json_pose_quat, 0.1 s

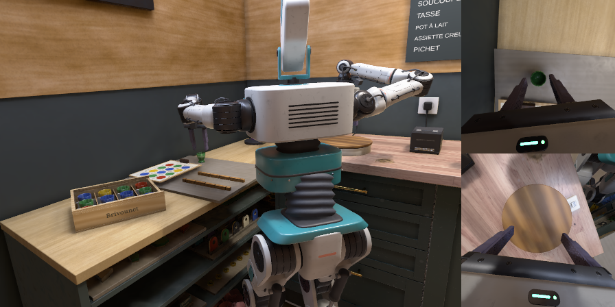R 338 -384 213, 0 0 -100, 0 100 0, 128. L 681 242 94, 14 -10 -98, -59 -81 0, 60. Base. Camera -888 473 457, 94 -24 -25, -26 -97 -5
{"right": {"position": [0.338, -0.384, 0.213], "rotation": [0.000, 0.000, 1.000, 0.000], "gripper": 0.128}, "left": {"position": [0.681, 0.242, 0.094], "rotation": [0.026, 0.948, -0.307, 0.084], "gripper": 0.060}, "base": [0.000, 0.000, 0.000]}

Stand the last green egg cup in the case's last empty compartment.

{"left": {"position": [0.681, 0.242, 0.092]}}
